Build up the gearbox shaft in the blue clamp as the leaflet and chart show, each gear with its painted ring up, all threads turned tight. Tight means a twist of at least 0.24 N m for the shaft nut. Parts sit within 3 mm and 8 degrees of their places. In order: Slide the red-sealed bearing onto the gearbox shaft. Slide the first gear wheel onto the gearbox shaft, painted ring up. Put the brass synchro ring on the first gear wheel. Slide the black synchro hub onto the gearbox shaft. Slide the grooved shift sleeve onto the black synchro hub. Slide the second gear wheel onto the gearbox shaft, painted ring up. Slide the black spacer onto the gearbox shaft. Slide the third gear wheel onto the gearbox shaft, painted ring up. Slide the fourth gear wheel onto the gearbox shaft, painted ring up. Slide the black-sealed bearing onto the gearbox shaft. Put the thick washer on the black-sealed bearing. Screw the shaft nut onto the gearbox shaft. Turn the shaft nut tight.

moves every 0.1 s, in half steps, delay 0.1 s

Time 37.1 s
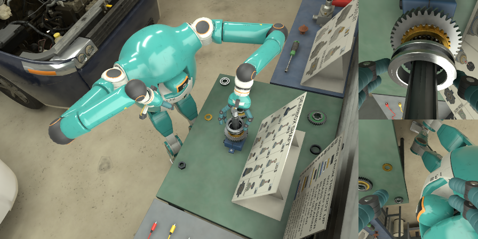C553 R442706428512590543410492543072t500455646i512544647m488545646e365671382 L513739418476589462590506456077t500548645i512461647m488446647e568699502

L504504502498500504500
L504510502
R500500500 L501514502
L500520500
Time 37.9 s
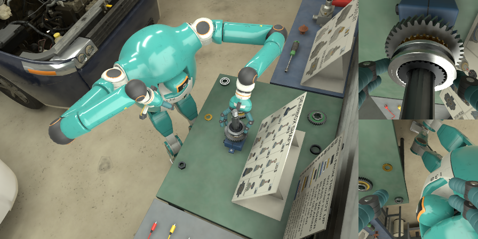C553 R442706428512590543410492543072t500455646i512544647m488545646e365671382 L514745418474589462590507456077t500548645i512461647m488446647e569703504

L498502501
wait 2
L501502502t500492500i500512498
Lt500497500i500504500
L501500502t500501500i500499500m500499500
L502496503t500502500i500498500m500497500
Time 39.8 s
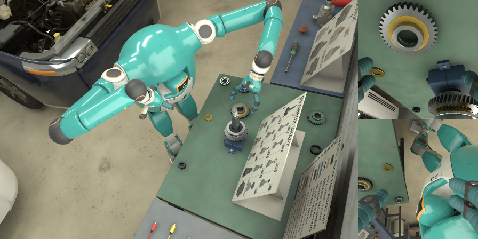C553 R442706428513589543410492543072t500455646i512544647m488545646e365671382 L528754457460589477559506420106t500562645i512439647m488439647e568691543

L503516520
L502506506500502500500
hold
hold
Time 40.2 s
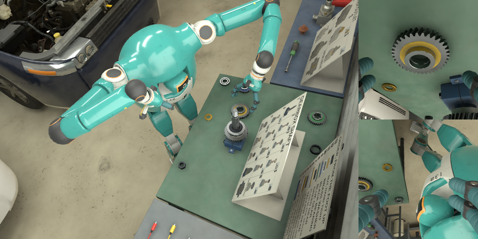C553 R442706428513590543410492544072t500455646i512544647m488545646e365671382 L528757460460589479556505417106t500562645i512439647m488439647e567690545

L492518493
L486538488
L485544487499500498500
L487538490
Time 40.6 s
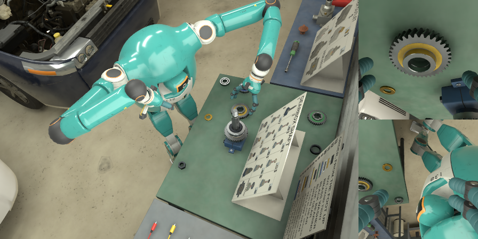C553 R442706428512590543410492543072t500455646i512544647m488545646e365671382 L526763459460589479556505417106t500562645i512439647m488439647e568696542

L490528493
L492518496
L496508498
hold
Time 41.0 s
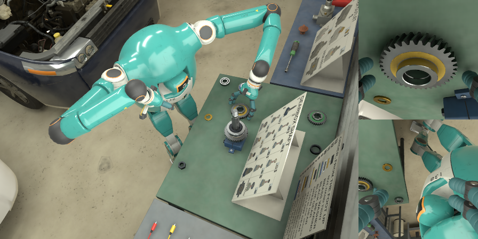C553 R442706428512590543410492543072t500455646i512544647m488545646e365671382 L524768458460589478556505417106t500562645i512439647m488439647e569699540

hold
L500500500t500491500i500508500
Lt500476503i500519502
Lt500476503i500519502
Lt500478500i500519500
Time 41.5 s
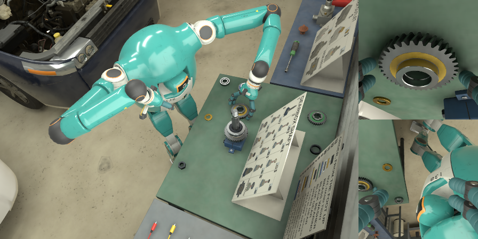C553 R442706428512590543410492543072t500455646i512544647m488545646e365671382 L524768457460589478556505417095t500554646i512446647m488439647e569699540

Lt500476499i500519500
Lt500476499
Lt500476499
Lt500475498
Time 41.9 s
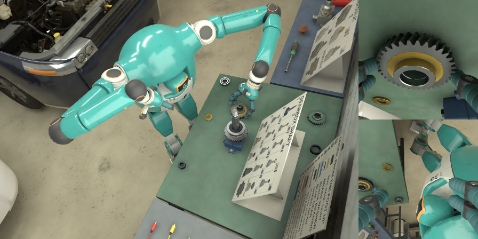C553 R442706428512590543410492543072t500455646i512544647m488545646e365671382 L524768457461589478556504417087t500546648i512445648m488439647e569699540

L498502501t500474497
Lt500474497
hold
hold
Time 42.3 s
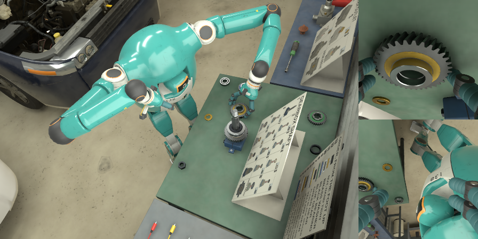C553 R442706428512590543410492543072t500455646i512544647m488545646e365671382 L524768457461589478556504417085t500543649i512442647m488439647e569699540

L498486501
L496466498501498502500
L491436489500494500500e501464494
L488412484500492500500e500460490
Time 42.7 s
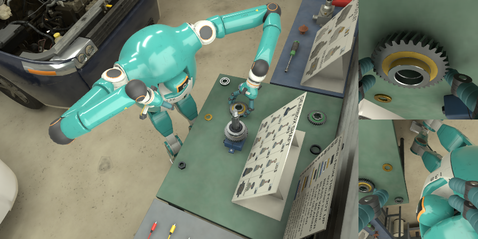C553 R442706428512590543410492543072t500455646i512544647m488545646e365671382 L524764457461589478557504418084t500541649i512440647m488439647e569695540

L482402476501488502500e502470486
L475400471501486502500e504478472
L473400468500484500500
L472402463500482500500
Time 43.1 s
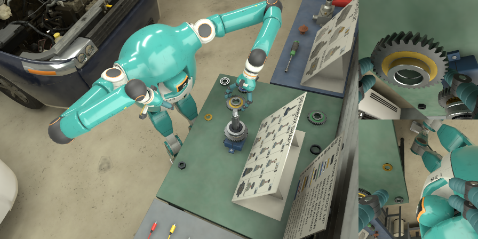C553 R442705428513590543410492543072t500455646i512544647m488545646e365671383 L520746453463589475563505422084t500540649i512440647m488439647e569691537

L471400462500482500500
L472404461501484502500
L474404457501484502500
L475408451500484500500
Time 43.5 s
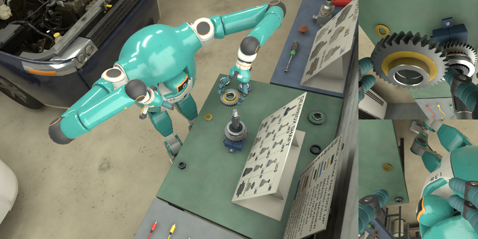C553 R442705428512590543410492543072t500455646i512544647m488545646e365671382 L514725445466589470573505431084t500540649i512440647m488439647e570688526

L477418447500486500500
L482432443500488500500
L488452451500492500500
L493468465498494501500
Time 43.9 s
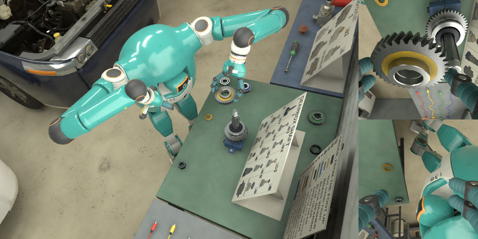C553 R442706428512590543410492543072t500455646i512544647m488545646e365671382 L508708434470589467579505440084t500540649i512440647m488439647e569684508

L497484482
hold
hold
hold
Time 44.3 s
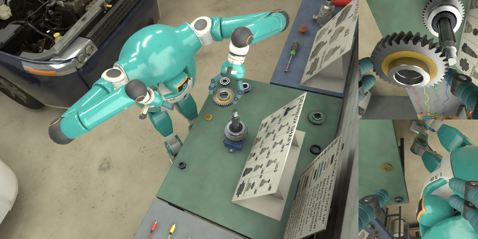C553 R442706428512590543410492543072t500455646i512544647m488545646e365671382 L507704429470589466581505442084t500540649i512440647m488439647e568682502

L507496492
L519498478
L529502465
L534506456497500500500
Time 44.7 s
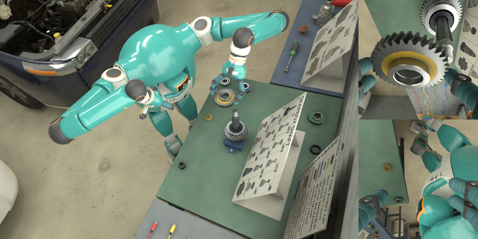C553 R442706428512590543410492543072t500455646i512544647m488545646e365671382 L510704426470589466581505441084t500540649i512440647m488439647e567683501

L534514456
L528522464
L520530477
L508540491
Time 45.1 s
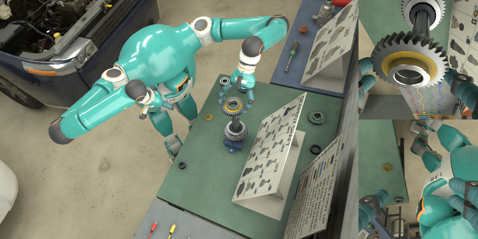C553 R442706428512590543410492544072t500455646i512544647m488545646e365671382 L516709417470589465581504441084t500540649i512440647m488439647e567687498

L502544499
L500538503
L500530503
L498524501
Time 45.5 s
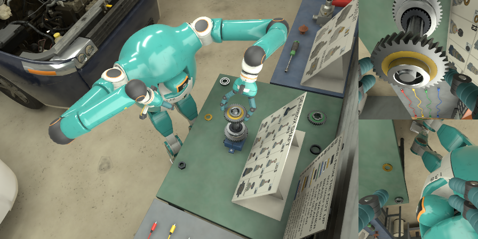C553 R442706428512590543410492543072t500455646i512544647m488545646e365671382 L517717416470589465581504441084t500540649i512440647m488439647e568690499

L498528501
L500542500
L500554500
L500558500
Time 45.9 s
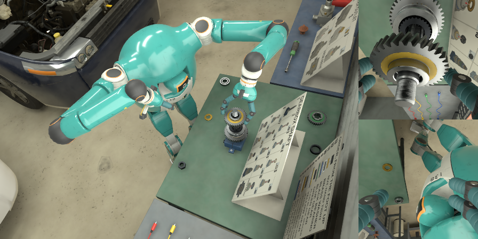C553 R442706428512590543410492543072t500455646i512544647m488545646e365671382 L517725416470589465581504442084t500540649i512439647m488439647e568694500

L498554501
L498544501
L500532500
L500520500
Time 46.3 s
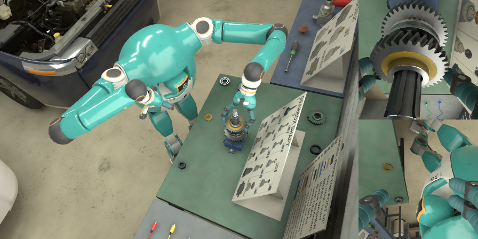C553 R442706428512590543410492543072t500455646i512544647m488545646e365671382 L517737416470589465581504442084t500540649i512439647m488439647e568700502

L498510501
hold
hold
L500502500t500489499i500514502
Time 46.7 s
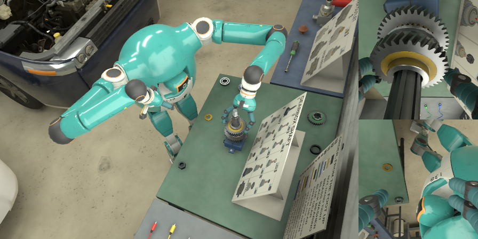C553 R442706428512590543410492543072t500455646i512544647m488545646e365671382 L517740416471589464581503442084t500540649i512439647m488439647e568701503

Lt500501500i500500501
L500500500t500502500i500499500m500498500
L501496504t500503500i500498500m500497500
L511486517500498500500t500503501i500497500m500495500
L522474531498494501500t500515500i500492500m500492500
L535470552498482504500t500524498i500491500m500492500
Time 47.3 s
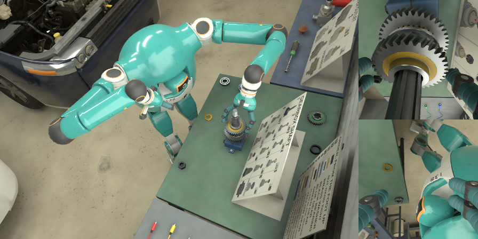C553 R442706427512589543410492543072t500455646i512544647m488545646e365671382 L518738418471589464582504442092t500544650i512435647m488435647e569699507

L547476565498472507500t500521497i500496500m500496500
L551488567496468508500t500515497i500501500m500501500
L550500562496466508500t500507497m500502500
L548510556495466506500
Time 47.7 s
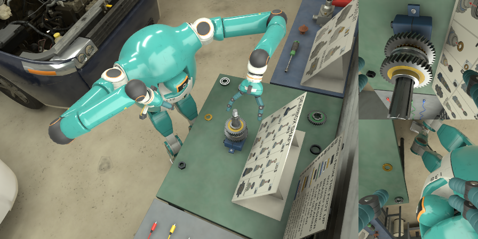C553 R442706428513589543410492543072t500455646i512544647m488545646e365671382 L527733430474587457590506457119t500566647i512429647m488430647e571694523

L547518552493466508500
L548526546493466508500
L551532544494466505500t500501500
L558536539494466505500
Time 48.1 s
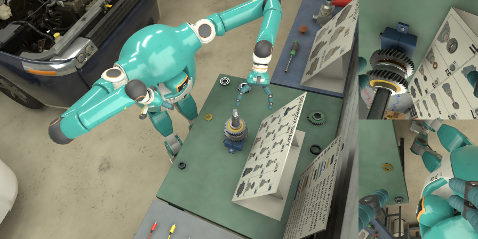C553 R442706428513589543410492543072t500455646i512544647m488545646e365671382 L538737441482583448598510481121t500569645i512431647m488431647e567684544

L561538537494468505500
L554536531494474502500
L540528522496484501500
L521514511498492501500
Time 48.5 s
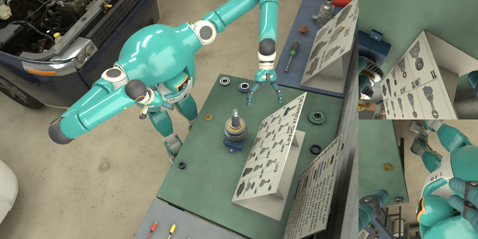C553 R442706428513589543410492544072t500455646i512544647m488545646e365671382 L551745448492580441599513503122t500570646i512431647m488431647e561675554

L508504504
hold
hold
L520504500t500496500i500504500m500504500
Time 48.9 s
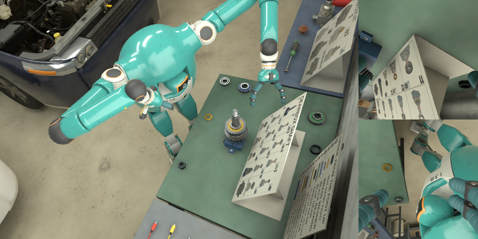C553 R442706428512590543410492543072t500455646i512544647m488545646e365671382 L554747449493580440599513507122t500570646i512431647m488431647e560673555

L542508498t500488500i500512500m500512500
L566512495t500488500m500512500
L584516491t500491500i500511500m500511500
L592518482t500495500i500511500m500512500
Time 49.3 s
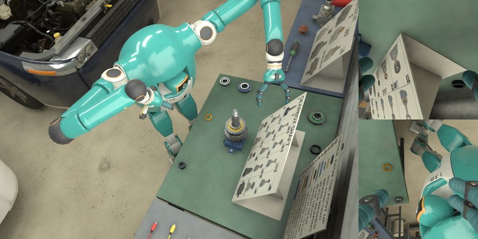C553 R442706428513590543410492543072t500455646i512544647m488545646e365671382 L564749448493580440599513507100t500559646i512442647m488442647e562677553

L591520474499498498500t500496500i500511500m500512500
L582518455t500495500i500511500m500512500e527558457
L572518440t500493500i500511500m500512500e527568444
L561516425t500492500i500511500m500505500e527570429
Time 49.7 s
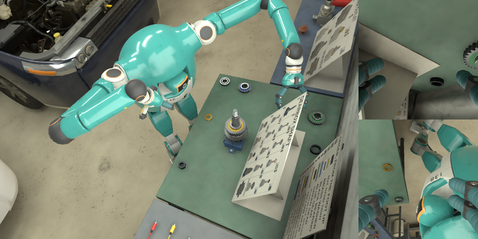C553 R442706428512590543410492543072t500455646i512544647m488545646e365671382 L583753440493579439599514507082t500554646i512454647m488455647e567690544

L551516418t500491500i500505500m500505500
L543510412t500491500i500504500m500503500
L538512411500500497500t500491500
L532512410t500500499i500504500m500503500
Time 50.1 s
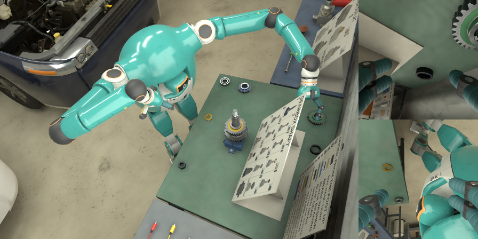C553 R442705428512590543410492544072t500455646i512544647m488545646e365671382 L592756425493579439599514507067t500545646i512461647m488461647e570701530

L524510413t500491499i500511499m500511499
L514508429t500497500i500502500m500502500
L507506450t500487499i500507499m500508499
L503502475499498498500t500501500i500495500m500495500
